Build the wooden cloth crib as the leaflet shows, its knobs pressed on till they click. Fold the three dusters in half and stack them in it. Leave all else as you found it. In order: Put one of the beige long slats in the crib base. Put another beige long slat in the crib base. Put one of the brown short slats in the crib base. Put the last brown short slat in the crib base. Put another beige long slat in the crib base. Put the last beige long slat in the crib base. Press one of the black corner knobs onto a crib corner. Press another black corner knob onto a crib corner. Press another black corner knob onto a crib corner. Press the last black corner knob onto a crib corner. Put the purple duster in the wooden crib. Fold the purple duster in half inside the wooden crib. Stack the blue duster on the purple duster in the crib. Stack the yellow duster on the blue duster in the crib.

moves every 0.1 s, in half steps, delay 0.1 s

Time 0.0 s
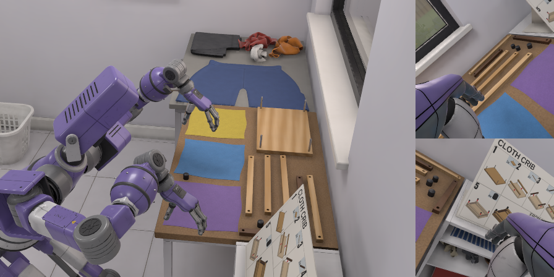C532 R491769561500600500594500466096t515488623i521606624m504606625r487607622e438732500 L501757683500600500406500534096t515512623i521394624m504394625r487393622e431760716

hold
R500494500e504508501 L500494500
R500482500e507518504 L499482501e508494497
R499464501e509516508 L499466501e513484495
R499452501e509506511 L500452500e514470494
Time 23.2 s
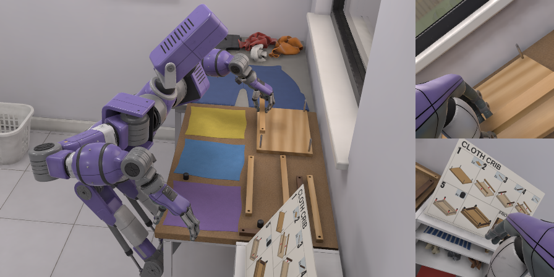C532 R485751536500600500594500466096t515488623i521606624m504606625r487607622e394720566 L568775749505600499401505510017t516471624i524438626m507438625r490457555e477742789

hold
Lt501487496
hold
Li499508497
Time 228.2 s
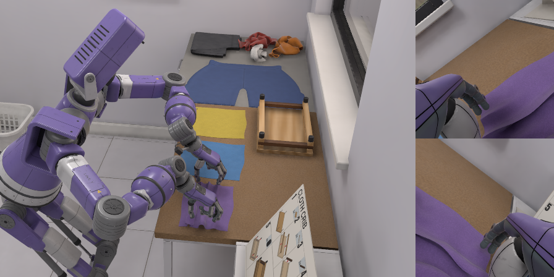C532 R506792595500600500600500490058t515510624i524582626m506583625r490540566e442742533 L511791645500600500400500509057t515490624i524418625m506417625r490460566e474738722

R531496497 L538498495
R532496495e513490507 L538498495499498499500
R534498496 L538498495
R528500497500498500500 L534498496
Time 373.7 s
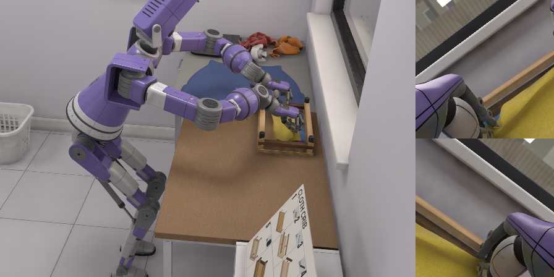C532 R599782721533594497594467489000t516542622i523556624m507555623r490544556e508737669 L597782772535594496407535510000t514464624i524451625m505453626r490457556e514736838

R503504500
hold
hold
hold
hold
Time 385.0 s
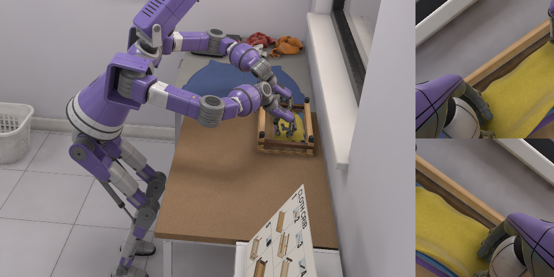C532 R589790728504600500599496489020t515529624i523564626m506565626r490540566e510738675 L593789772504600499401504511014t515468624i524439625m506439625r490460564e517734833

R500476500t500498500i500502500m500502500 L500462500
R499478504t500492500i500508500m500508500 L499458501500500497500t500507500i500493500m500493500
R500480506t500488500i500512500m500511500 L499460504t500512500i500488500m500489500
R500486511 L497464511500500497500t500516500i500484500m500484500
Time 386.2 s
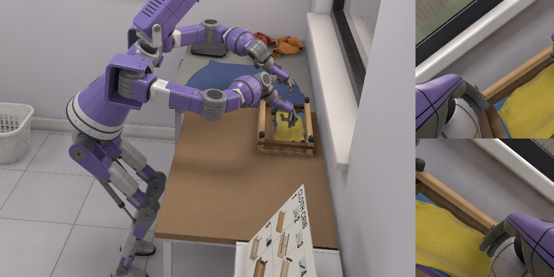C532 R589784736504600499599496489044t515517624i523576626m506576626r490540566e513734681 L590771782507600499401507511060t515491624i524416626m506415626r490460566e512726843

R499500524 L489478534
R499500521 L491484530
R499498518 L493486524
R499498513 L496488518
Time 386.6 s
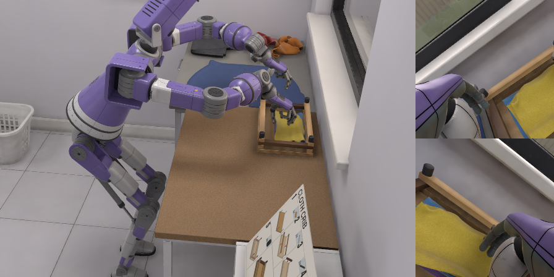C532 R588784741504600499599496489044t515517624i523576626m506576626r490540566e514734685 L588767789507600499401507511060t515491624i524416626m506415626r490460566e508723848

R500500508 L496490513
R502500504
hold
hold
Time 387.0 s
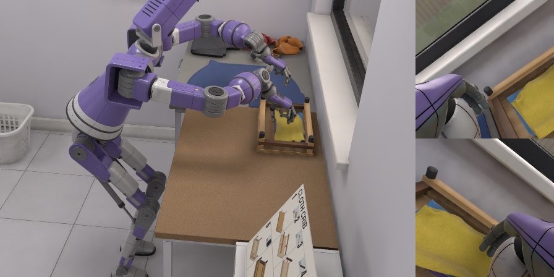C532 R588783743504600499599496489044t515517624i523576626m506576626r490540566e514734686 L587765792507600499401507511060t515491624i524416626m506415626r490460566e506723849

R500500500 L500500500
Rt500501500i500499500
hold
R500502500500500503500
R500504500502500504500
R500506500500500506500
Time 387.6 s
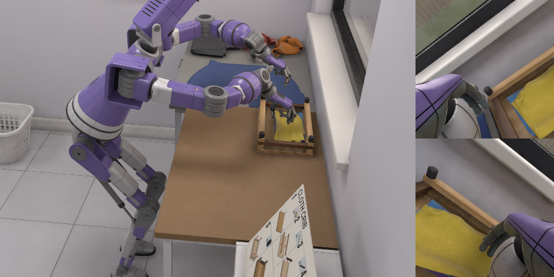C532 R588784743503600499599497489043t515518624i523576626m506576626r490540566e514734687 L587765792507600499401507511060t515491624i524416626m506415626r490460566e506723849

R500508500500500506500
R500508500502500507500
R500510500502500507500
R501510501502500507500
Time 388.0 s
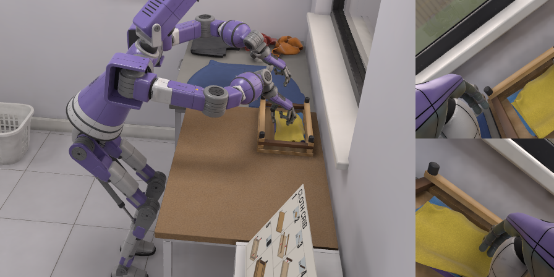C532 R588785743498600500599502489043t515518624i523576626m506576626r490540566e514734688 L587765792507600499401507511060t515491624i524416626m506415626r490460566e506723849

R501508501502500507500
R501508499502500507500
R501508499502500507500
R501510499500500508500
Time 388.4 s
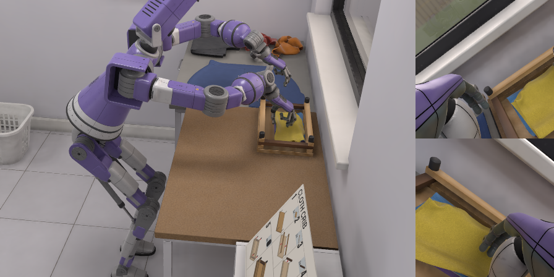C532 R588787743493600501599507489043t515518624i523576626m506576626r490540566e514735690 L587765792507600499401507511060t515491624i524416626m506415626r490460566e506723849

R500510500500500508500
R500510500502500507500
R500508500500500506500
R500506500500500506500
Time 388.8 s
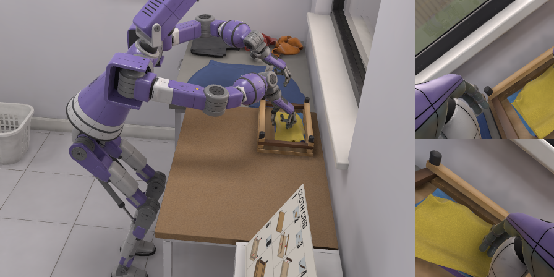C532 R588789743488599502599512489043t515518624i523576626m506576626r490540566e515736692 L587765792507600499401507511060t515491624i524416626m506415626r490460566e506723849

R500504500
R500504500500500503500t500503500i500497500m500497500
R499502501t500504499m500497499r500501499
R496500502t500502500m500497500r500501500
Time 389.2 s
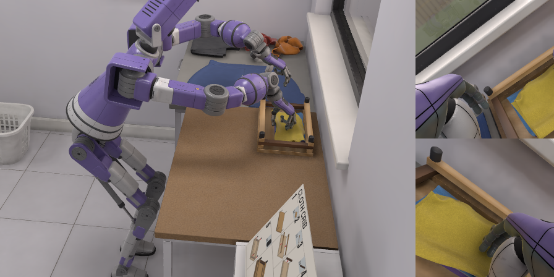C532 R588790743485599501598515489041t515519624i523574626m506575626r490540566e515736693 L587765792507600499401507511060t515491624i524416626m506415626r490460566e506723849

R494500500t500501500m500499500
R494500500t500505499i500497499m500497499r500500499
R494500500t500504500i500495500m500495500r500499500
R494500500t500504500i500495500
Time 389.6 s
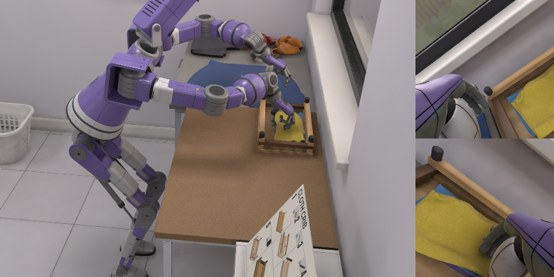C532 R587790743485599501598515489034t515523624i523571625m506572625r490541565e515736693 L587765792507600499401507511060t515491624i524416626m506415626r490460566e506723849

R494500500t500502501i500496501m500496501r500500501
R496500502t500503500i500495500m500495500e500494494
R496498502t500504500i500495500m500495500
R494498500t500504500
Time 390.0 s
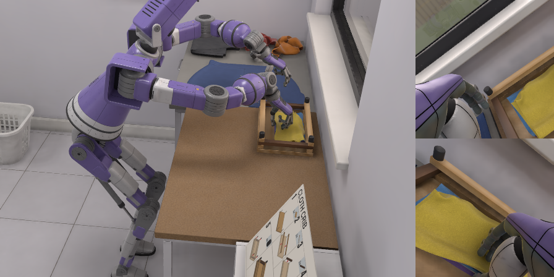C532 R586790743485599501598515489024t515526624i523565626m506566625r490540566e515736692 L587765792507600499401507511060t515491624i524416626m506415626r490460566e506723849

Rt500501500i500499500m500499500
Rt500504499i500497499m500497499r500500499
Rt500501500i501500500m500499500r500500499
Rt500502499i500498499m500498499
Rt500503499i500498499
R500500500500500494500t500502500i500499500m500500499
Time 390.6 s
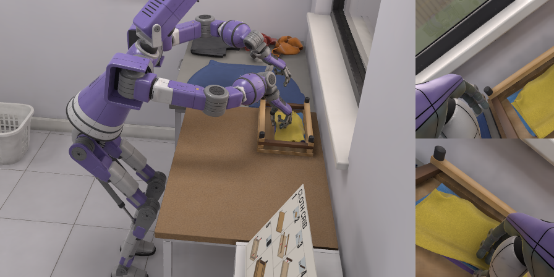C532 R585790743485599501598515489017t515530624i524562625m506562625r490540565e515735691 L587765792507600499401507511060t515491624i524416626m506415626r490460566e506723849

R503498500500500489500t500498501i500503501m500503501
R503498500501500487500t499493501i500508501m500507501r500500501
R503498500500500489500t499495501i500505500m500505501
R504502498500500492500t500493500i500507500m500507500
